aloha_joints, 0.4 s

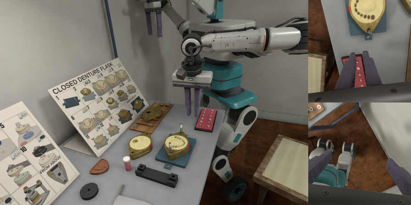R joints 158 48 -114 106 -40 107 -124, 310 -230 336, 0 0 -100, 0 -100 0, 128. L joints 123 62 -118 104 109 -89 80, 424 323 112, -5 -5 -100, 67 -75 0, 17. Torso joints 318. Base. Camera 786 852 497, -32 -83 -46, -91 41 -9
[2.148, 1.084, -2.053, 1.818, 1.905, -1.555, 1.395, 0.14, 2.752, 0.833, -1.985, 1.851, -0.706, 1.859, -2.162, 1.00, 0.318, 0.000, 0.000, 0.000]

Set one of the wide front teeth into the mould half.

[2.217, 1.239, -2.050, 2.184, 1.989, -1.558, 1.650, 0.14, 2.751, 0.835, -1.986, 1.855, -0.708, 1.855, -2.161, 1.00, 0.319, 0.000, 0.000, 0.000]
